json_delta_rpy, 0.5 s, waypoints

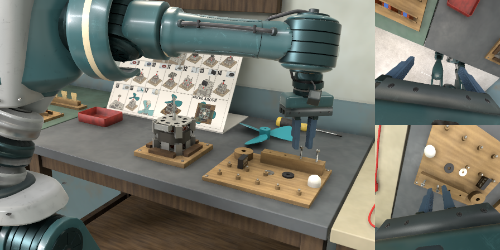R 373 -521 77, 0 -1 -100, -47 88 -1, 22. L 320 200 245, 0 0 -100, 0 -100 0, 110. Base. Camera -601 -594 435, 89 33 -32, 35 -93 1

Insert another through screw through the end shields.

{"right": {"position": {"x": -0.1, "y": 0.2, "z": 0.5}, "grip": 0.00}, "left": {"position": {"x": 0.0, "y": -0.2, "z": 0.2}}}
